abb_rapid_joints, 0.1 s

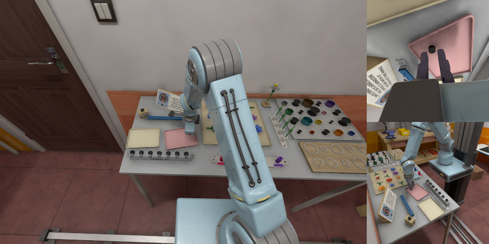R joints -26 43 -8 111 3 31 94, 513 166 35, 0 0 -100, -100 4 0, 18. Torso joints 496. Base. Camera 16 186 698, 63 1 -77, 2 -100 0
MoveAbsJ [-25.8,42.9,-7.6,110.7,2.9,31.5,94.5], vmax, fine, tool0;
g_MoveTo 18.2;
Set_torso [495.6];
Set_base [0.0,0.0,0.0];

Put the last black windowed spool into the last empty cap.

MoveAbsJ [-25.2,43.3,-7.0,110.8,3.5,30.7,94.3], vmax, fine, tool0;
